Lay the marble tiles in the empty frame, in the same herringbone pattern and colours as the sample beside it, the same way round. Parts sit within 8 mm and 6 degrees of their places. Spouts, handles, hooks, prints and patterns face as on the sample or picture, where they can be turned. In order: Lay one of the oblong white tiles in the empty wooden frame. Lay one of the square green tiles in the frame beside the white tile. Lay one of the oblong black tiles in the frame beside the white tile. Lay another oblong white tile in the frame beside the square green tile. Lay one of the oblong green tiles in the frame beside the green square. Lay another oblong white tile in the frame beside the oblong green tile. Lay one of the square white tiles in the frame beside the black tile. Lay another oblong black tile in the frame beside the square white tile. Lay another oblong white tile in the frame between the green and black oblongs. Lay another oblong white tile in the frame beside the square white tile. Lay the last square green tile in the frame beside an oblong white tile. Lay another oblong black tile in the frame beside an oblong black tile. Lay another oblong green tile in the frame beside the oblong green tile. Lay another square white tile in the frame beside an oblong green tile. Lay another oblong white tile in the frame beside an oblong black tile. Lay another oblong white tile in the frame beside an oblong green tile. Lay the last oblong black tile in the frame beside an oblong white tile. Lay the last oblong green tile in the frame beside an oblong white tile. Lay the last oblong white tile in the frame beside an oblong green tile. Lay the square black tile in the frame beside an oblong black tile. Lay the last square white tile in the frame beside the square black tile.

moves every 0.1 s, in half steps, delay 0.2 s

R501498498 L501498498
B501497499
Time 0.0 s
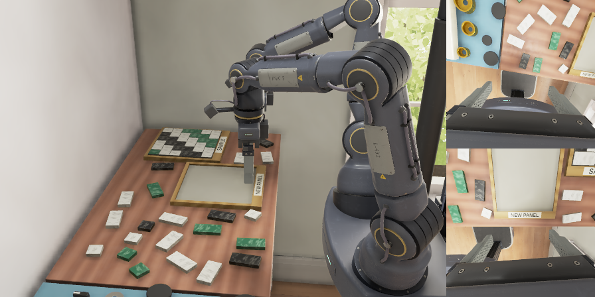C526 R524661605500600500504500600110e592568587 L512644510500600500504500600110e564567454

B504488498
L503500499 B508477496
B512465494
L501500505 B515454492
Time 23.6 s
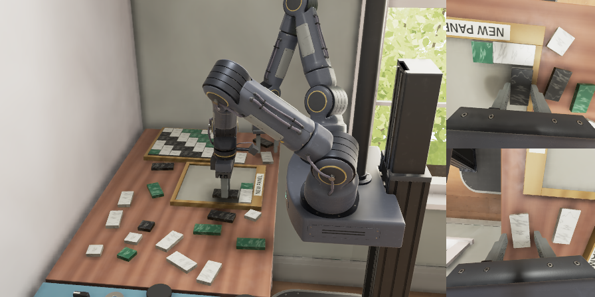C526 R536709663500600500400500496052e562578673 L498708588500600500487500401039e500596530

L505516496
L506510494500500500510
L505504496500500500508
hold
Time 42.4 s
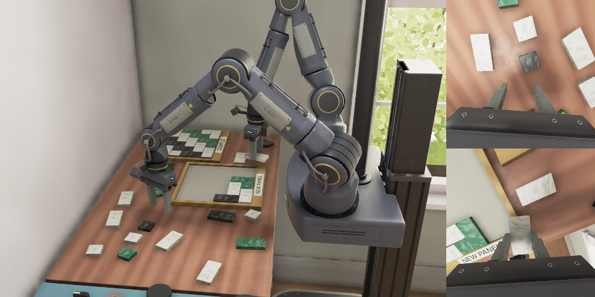C526 R524703641501600500560500580039e551572655 L444705558500600496418503557052e501597543

R487502471500584500500 L399502412503452502500
R487506471500584500500 L400506413503452502500
R488510474502576501500e470506461 L412512425503458502500
R490514478502566501500e469508463 L422514435502464501500
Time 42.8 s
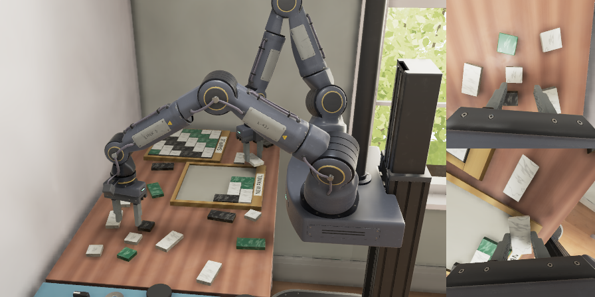C526 R522703636501600500592499540039e548572649 L426705542500600498405501530052e494607538

R493514484500548500500e472510469 L441516451501474503500
R495514488500534500500e477508477 L459514467501482503500
R499508495499518502500e484506488 L480506483
Re493504496
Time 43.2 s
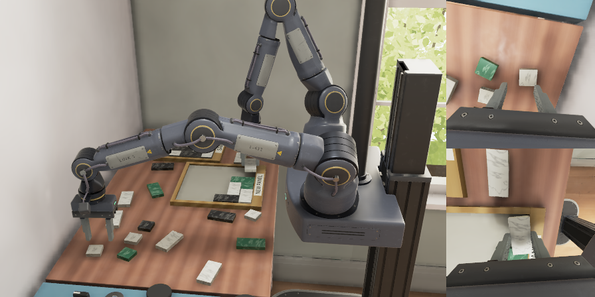C526 R519706631501600500600499495039e542573641 L410709529501600499400501505052e485630531

hold
hold
hold
hold
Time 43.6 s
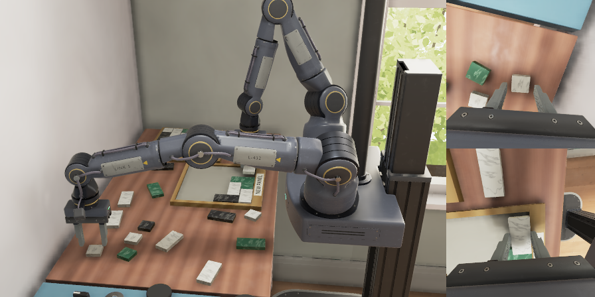C526 R519707630500600500599500487039e540574640 L407710526500600500400500501052e484637529

hold
L505496503
hold
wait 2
R502506501 L503510499500498500500
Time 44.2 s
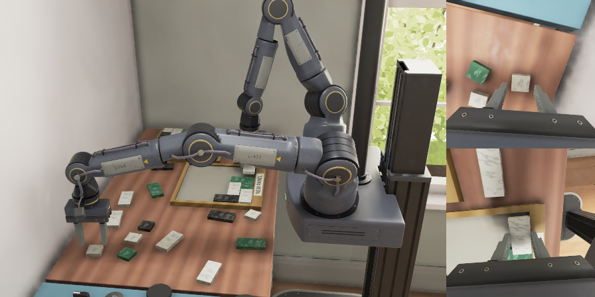C526 R519707630500600500599500487039e540574640 L407709527500600500400500501052e484635529

R503514502501500498500 L503520499
R503520502 L504524500
R503520499 L503520499
R504516500 L503514499
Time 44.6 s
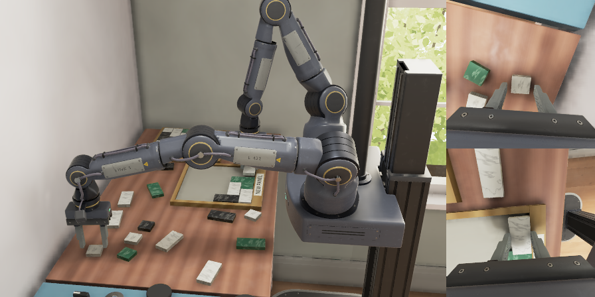C526 R519710631501600500599499487039e537575639 L407713527500600500400500500052e484638529

R504510500500500500510 L503510499502500501479
R504504500500500500508
L504498500500500500500
hold
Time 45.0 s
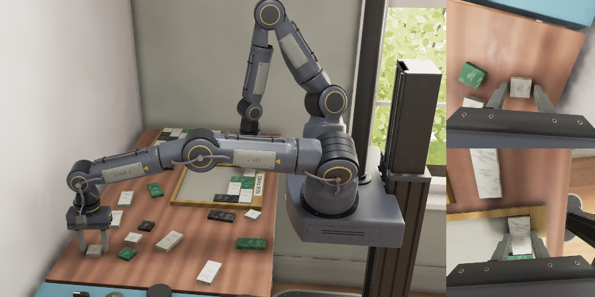C526 R519713630501600500599499487040e534577637 L407715527500600500400500500048e484639529

hold
hold
R503498499 L503494499
R503488499 L503480499500500500490
R502478504499500502505 L504464500500502500500
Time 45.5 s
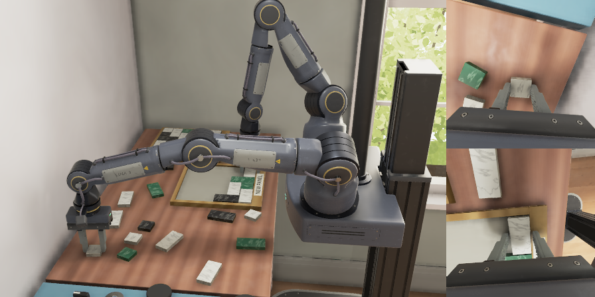C526 R519712630501600500599499487047e534577637 L407715527500600500400500500038e484639529

R497470517499502502500 L517450510500508500500
R492468537 L532450524500516500500
R484476567500502500500 L552456545500532500500
R480488593500502500500 L572472559500544500500
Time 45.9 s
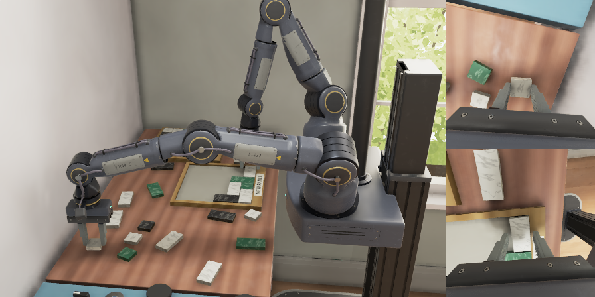C526 R519708632501600500599499487051e538575640 L409708528500600500400500504038e485634529

R474504606500504500500 L591484575500556500500
R474514606502504501500 L604492583500564500500
R483518580 L607498587501566498500
R487514553502502501500 L608500585499566497500e542438516
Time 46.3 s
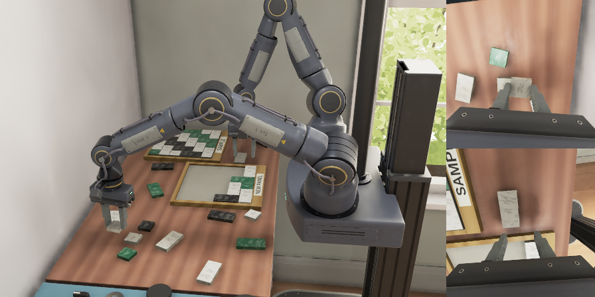C526 R514707651501600499599499484052e544575653 L424703541499600500407499537038e492610535

R494508526 L608500588499568497500e542446516
L607498587501566498500
R503500499500500500500 L605498586501566498500
L608500588500568500500
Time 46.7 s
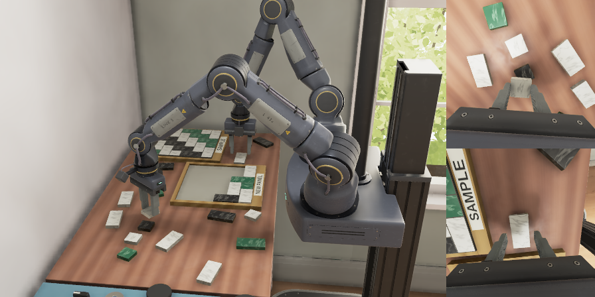C526 R512710661500600500599500483052e542578660 L448703561500600500438500579038e504593540

L605502586500566500500
R501498498 L602506584500564500500
L596510578499560497500
L582514565501552498500
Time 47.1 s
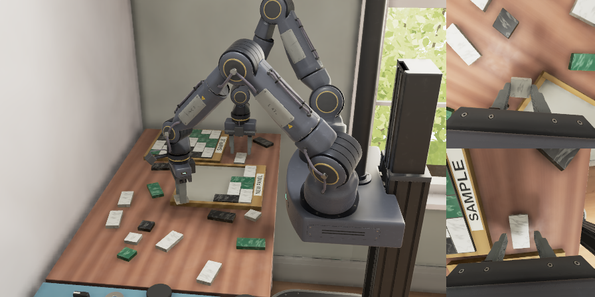C526 R512710661501600500599499483052e542579660 L469704578499600500482500598038e511587546

L564516549501540498500
L540514531500524500500
L521508515500512500500
L507500504
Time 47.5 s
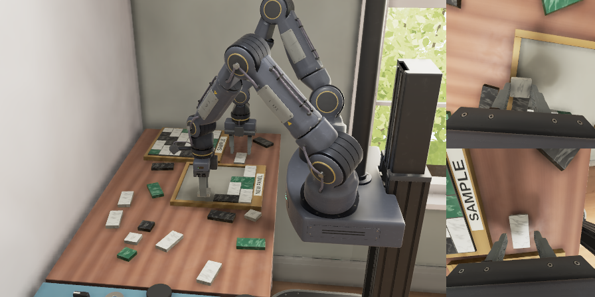C526 R512710661500600500599500483052e542579660 L482707589500600500510500600038e514586551

hold
L501498498
hold
hold
L499500497
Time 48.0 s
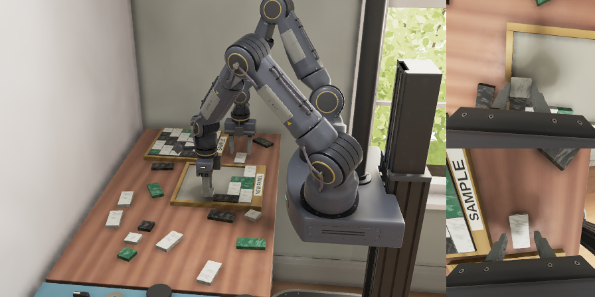C526 R512710661500600500599500483052e542579660 L483707590500600500513500599038e514587553

hold
hold
hold
L502506497
L502512497
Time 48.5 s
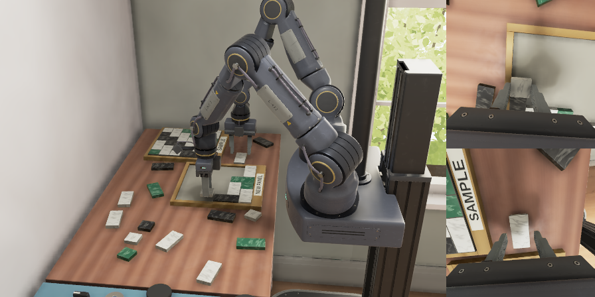C526 R512710661500600500599500483052e542579660 L483708590500600500512500599038e514587553

L502520497
L503520499
L504516498
L505510496500502500510
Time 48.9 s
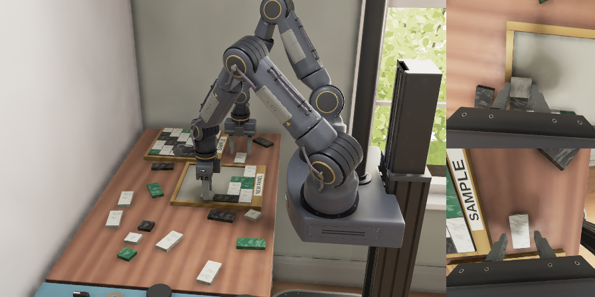C526 R512710661500600500599500483052e542579660 L483711590500600500512500599038e513588553

L503504495500502500508
hold
hold
hold
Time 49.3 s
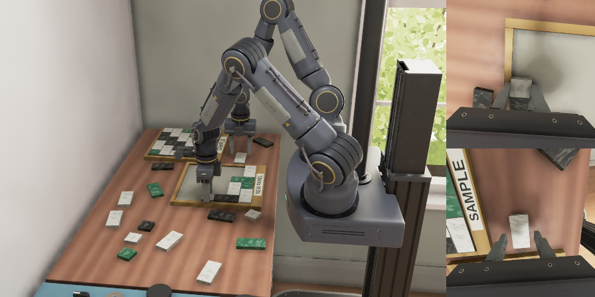C526 R512710661500600500599500483052e542579660 L484713589500600500513500599047e512590554

hold
L503498499
L503488499
L505478496502500501505
L512470479502504501500
